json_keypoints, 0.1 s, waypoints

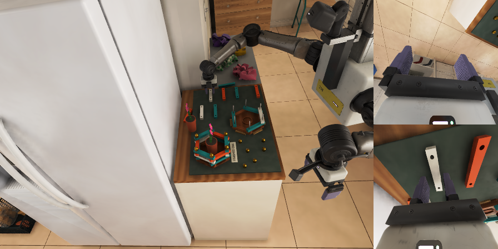R 595 -408 57, 0 0 -100, -98 20 0, 33. L 429 475 347, 0 0 -100, 0 -100 0, 94. Base. Camera 778 807 1036, 1 -70 -71, -98 15 -15
{"right": {"points": [595.1, -407.6, 177.2, 621.3, -413.1, 57.3, 569.4, -402.5, 57.2]}, "left": {"points": [428.9, 475.1, 467.4, 428.9, 418.0, 347.4, 428.9, 532.0, 347.4]}, "base": [0.0, 0.0, 0.000]}

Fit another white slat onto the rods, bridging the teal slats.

{"right": {"points": [594.8, -406.7, 160.8, 620.7, -411.7, 40.8, 568.8, -401.0, 40.9]}, "left": {"points": [428.9, 475.1, 467.3, 428.9, 418.1, 347.3, 428.9, 532.1, 347.3]}, "base": [-0.2, -0.3, 0.000]}
